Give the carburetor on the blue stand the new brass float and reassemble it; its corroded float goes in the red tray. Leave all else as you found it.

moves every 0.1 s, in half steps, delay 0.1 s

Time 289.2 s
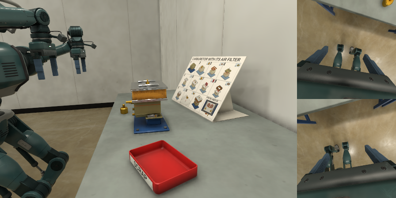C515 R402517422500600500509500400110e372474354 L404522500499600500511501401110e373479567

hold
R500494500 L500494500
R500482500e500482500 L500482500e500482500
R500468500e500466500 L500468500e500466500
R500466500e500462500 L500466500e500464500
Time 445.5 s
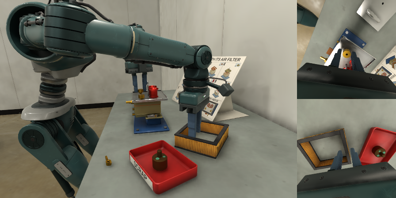C515 R533559366499600501442500418026e467489334 L491541439499600501578500563031e484469512

L500500500500378500500
L500500500500378500500
L500500500498378501500e497484497
L500500500498378501500
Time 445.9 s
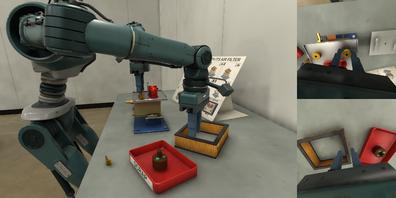C515 R533559366499600501442500418026e467489334 L491541439499600500501500600031e484467512

L500500500500380500500
L500500500501380502500
L500500500500380500500
L500500500500396500486
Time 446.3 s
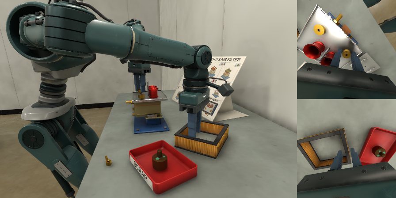C515 R533559366499600501442500418026e467489334 L491541439499600500424500565031e483464511

L498500501500476500500
L500500500500564500500
L500500500500612500500
L500500500500622500500
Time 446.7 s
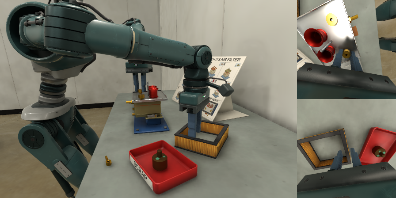C515 R533559366499600501442500418026e467489334 L491541439500600500424500565024e484465511

L500500500500622500500
L500500500500624500490
L500500500500622500500
L502500499499620498500e500502500
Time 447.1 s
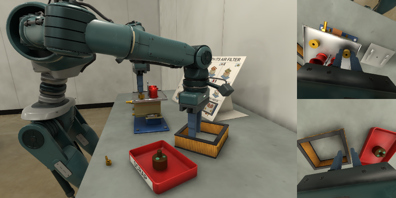C515 R533559366499600501442500418026e467489334 L491541439499600500492500600024e484468512

L502500499499622498500
L500500497500624497500
L500500497499622498500
L500500497499624498500
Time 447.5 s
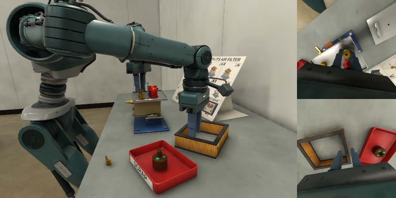C515 R533559366499600501442500418026e467489334 L491541440499600501578500562024e484470512

L500500497500624500500
L500500497499624498500
L500500497499622498500
L500500497499622498500
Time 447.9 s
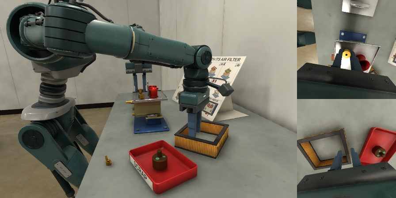C515 R533559366499600501442500418026e467489334 L491541440500600501598500479024e485472513

L500500497499624498500
L500500497499622498500
L499500498499622498500e500500500
L497500497499622498500
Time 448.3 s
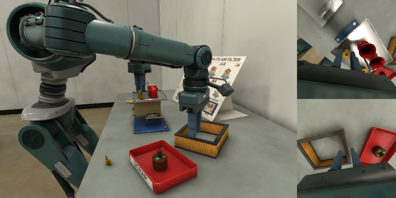C515 R533559366499600501442500418026e467489334 L491541440500600501555500416024e485473513

L499500498499622498500
L499500498499624498500
L499500498500622500500
L499500498500622500500
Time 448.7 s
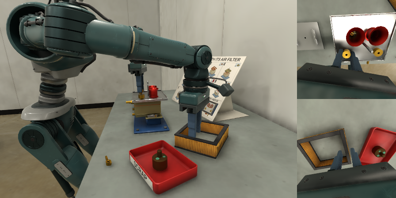C515 R533559366499600501442500418026e467489334 L491541439501600500461500408024e485474513

L499500498500624500500
L499500498499614498500
L499500498499572498500
L499500498500528500500
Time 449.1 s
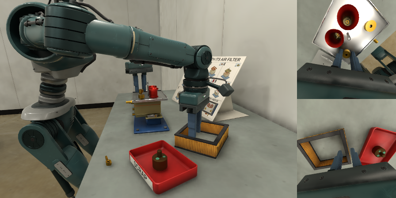C515 R533559366499600501442500418026e467489334 L491541439500600499408500460024e485476514

hold
hold
L499500498500450500510
L499500498500402500507e499486496
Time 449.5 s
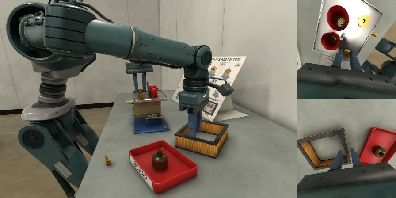C515 R533559366499600501442500418026e467489334 L491541439500600499404500472024e485476514

L500500500500378500500
L501498502500378500500
L501498502498378501500
L500500500498378501500
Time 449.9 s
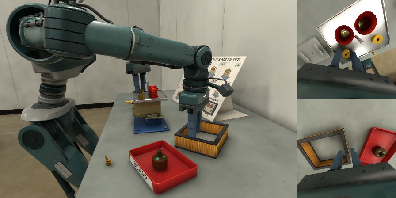C515 R533559366499600501442500418026e467489334 L491541439501600500451500413031e485474513

L500502500500376503500
L500500500501378502500
L500500500500378500500
L500500500500378500500
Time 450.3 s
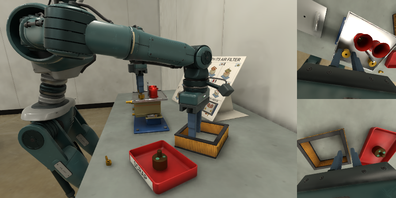C515 R533559366499600501442500418026e467489334 L491541439500600500537500407031e485473513

L500500500498378501500
L500500500500380500500
L498500501500378500500
L498500501500378500500
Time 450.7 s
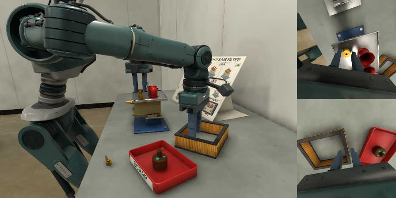C515 R533559366499600501442500418026e467489334 L491541439500600501595500469031e485472512

L501500502498378501500
L500500500498380501500
L500500500500378500500e499484498
L500500500501376502500
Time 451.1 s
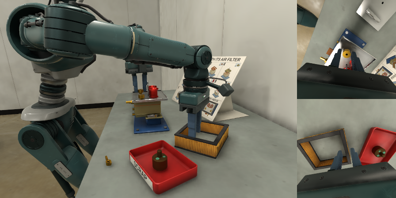C515 R533559366499600501442500418026e467489334 L491541439500600500585500553031e484471512

L500500500500376500500
L500502500500378500500
L500500500500380500500
L500498500498380501500
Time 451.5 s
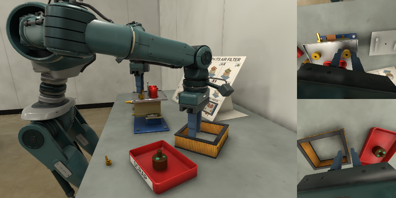C515 R533559366499600501442500418026e467489334 L491541439499600500501500600031e484467512

L500498500498378501500
L500500500500378500500
L500502500501378502500e496480493
L500500500501392502486
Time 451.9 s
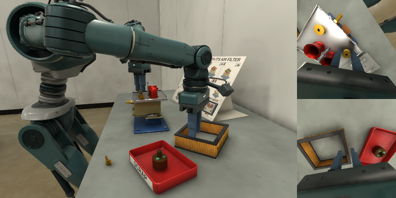C515 R533559366499600501442500418026e467489334 L491541439500600499432500573031e484466512

L500500500500476500500
L499500498500564500500
L500500500500612500500
L500500500500622500500
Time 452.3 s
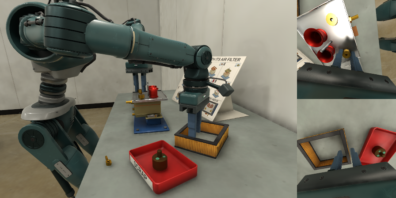C515 R533559366499600501442500418026e467489334 L491541439499600500424500565024e484465511

L500500500500624500500
L500500500500624500490
L500500500499622498500
L502500499499624498500
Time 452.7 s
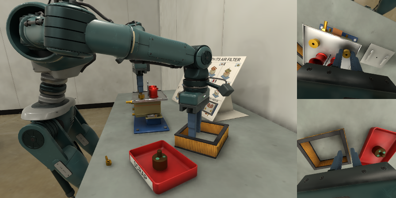C515 R533559366499600501442500418026e467489334 L491541439499600500490500600024e484468512

L500500497500624500500
L500500497500622500500e500502497
L500500497499622498500
L500500497499622498500
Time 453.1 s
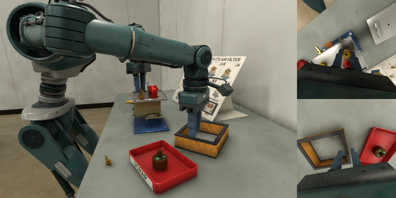C515 R533559366499600501442500418026e467489334 L491541440499600501571500570024e484470512

L500500497499624498500
L500500497499622498500
L500500497499622498500
L500500497499622498500
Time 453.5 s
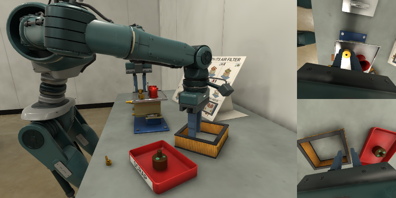C515 R533559366499600501442500418026e467489334 L491541440500600501599500490024e485472512

L500500497499624498500
L500500497499622498500
L499500498499622498500
L499500498499622498500e500500503
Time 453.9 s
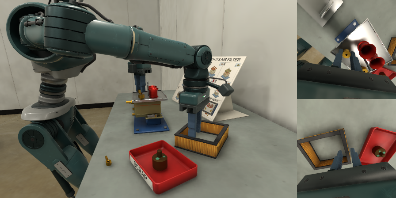C515 R533559366499600501442500418026e467489334 L491541440500600501546501411024e485474513

L499500498499622498500
L499500498499620498500
L499500498499624498500
L499500498500622500500
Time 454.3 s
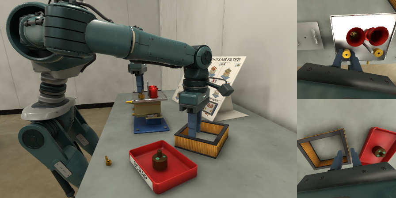C515 R533559366499600501442500418026e467489334 L491541439501600500462500408024e485475514

L499500498500622500500
L499500498500614500500
L499500498500572500500
L499500498500530500500
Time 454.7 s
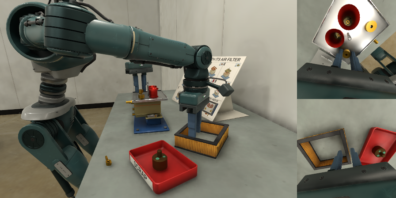C515 R533559366499600501442500418026e467489334 L491541439500600499409500459024e485476514

hold
hold
L499500498500450500510
L499500498500402500507e500492497
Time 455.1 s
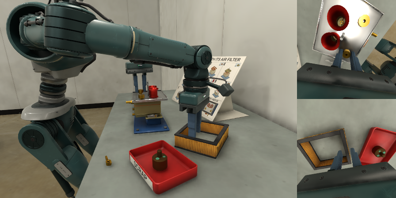C515 R533559366499600501442500418026e467489334 L491541439500600499404500471024e485476514

L500500500500380500500
L501500502500378500500
L501500502500378500500
L500500500498378501500e499488498
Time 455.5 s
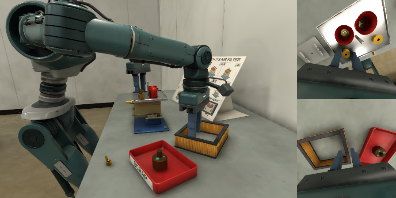C515 R533559366499600501442500418026e467488334 L491541439501600500452500413031e485475513

L500500500498378501500
L500500500500378500500
L500500500501376502500
L500500500498378501500
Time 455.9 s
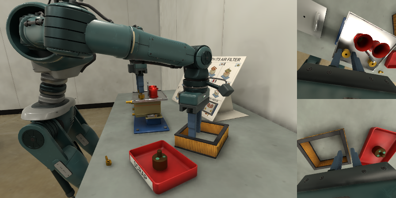C515 R533559366499600501442500418026e467489334 L491541439501600500537500407031e485473513

L500500500498380501500
L501500502500378500500
L500500500500376500500
L500500500500378500500
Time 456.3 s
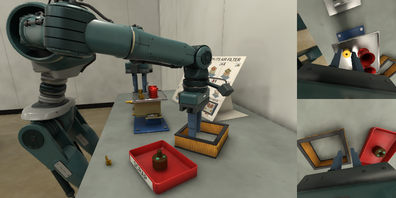C515 R533559366499600501442500418026e467489334 L491541439500600501595500469031e485472512

L498500501498378501500
L500500500498378501500
L500500500500378500500e499488498
L500500500501378502500
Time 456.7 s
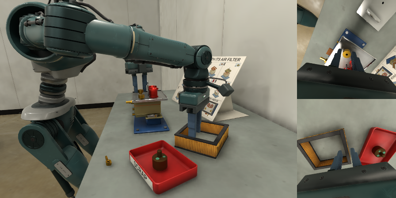C515 R533559366499600501442500418026e467489334 L491541439500600500584500554031e484471512

L500500500500378500500
L500500500500378500500
L500500500498376501500e497484497
L500500500498378501500
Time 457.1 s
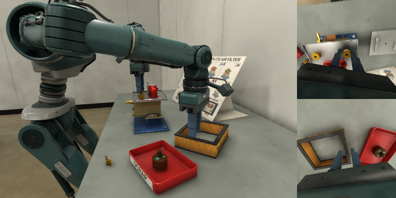C515 R533559366499600501442500418026e467489334 L491541439499600500501500600031e484468512

L500500500500378500500
L500500500501378502500
L500500500500378503500
L500498500500394500486
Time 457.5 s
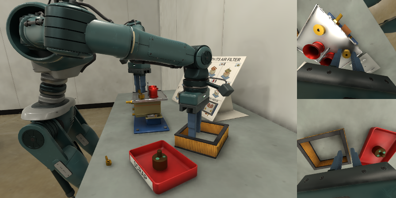C515 R533559366499600501442500418026e467489334 L491541439499600500423500564031e484465511

L500500500500476500500
L499500498500566500500
L500502500500612500500
L500502500500622500500
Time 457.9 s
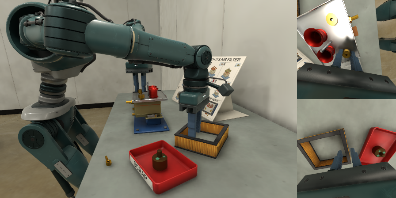C515 R533559366499600501442500418026e467489334 L491541439499600500424500565024e484466511

L500502500500624500500
L500502500500624500490
L500502500499622498500
L502502499499622498500e501508502
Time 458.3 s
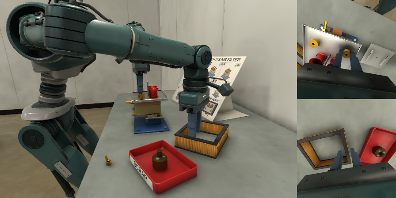C515 R533559366499600501442500418026e467489334 L491541439499600500502500600024e484469512

L502502499499622498500
L500502497499624498500
L500502497499622498500
L500502497499622498500
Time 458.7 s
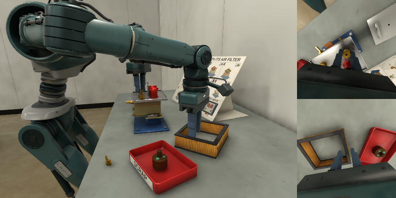C515 R533559366500600501442500418026e467489334 L491541440499600501571500570024e484470512

L500502497499622498500
L500502497499622498500
L500502497499622498500
L500502497499622498500
